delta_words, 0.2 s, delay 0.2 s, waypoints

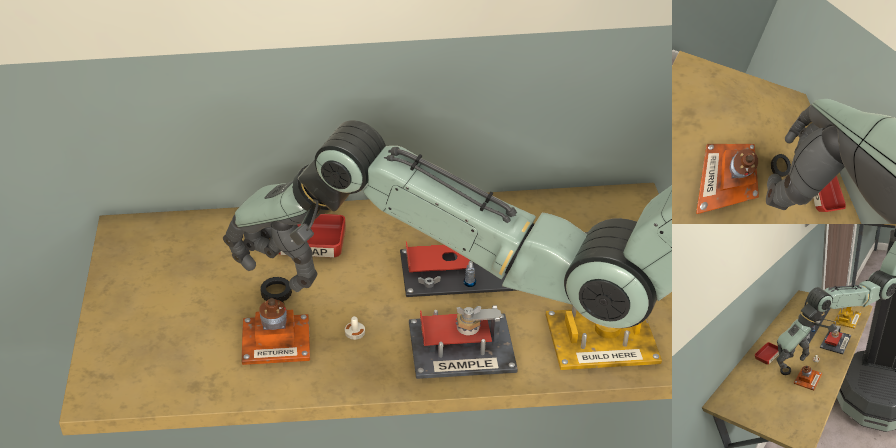R -132 1025 1150, 0 100 0, -85 -1 53, 38, tips 20 17 141, 20 95 141, 8 53 90, -13 48 79. Camera 1094, -3 63 77, 100 4 0

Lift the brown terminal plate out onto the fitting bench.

R right 2 up 7 near 39 tipaway 0 close 11t502509487i502496494m500500500r500501500
